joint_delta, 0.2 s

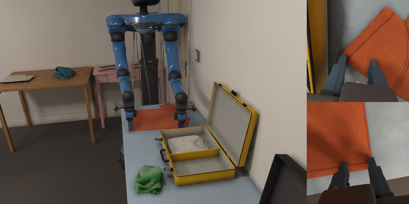R joints -19 45 43 0 -88 -84, 645 -18 26, 0 0 -100, 97 23 0, 35. L joints 10 41 50 0 -91 -87, 656 321 25, 0 0 -100, -97 -23 0, 39. Torso joints 643. Base. Camera 2055 364 831, -91 -14 -40, -14 99 -4

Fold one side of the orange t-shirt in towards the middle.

R500501490500509500500 L500500493500508500500 B500500500
